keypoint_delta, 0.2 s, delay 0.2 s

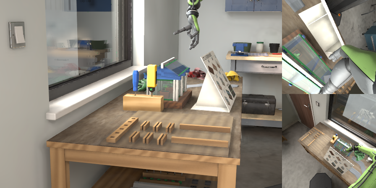R 230 118 2119, -70 65 -29, 72 64 -28, 96, tips 15 -12 123, 23 105 125, 7 106 125, -10 40 66. Base. Camera 451, 0 19 98, 100 0 0

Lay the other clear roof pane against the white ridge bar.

R501497500499501500499501501t500500500i500501500m500500500r500500500 B500500500
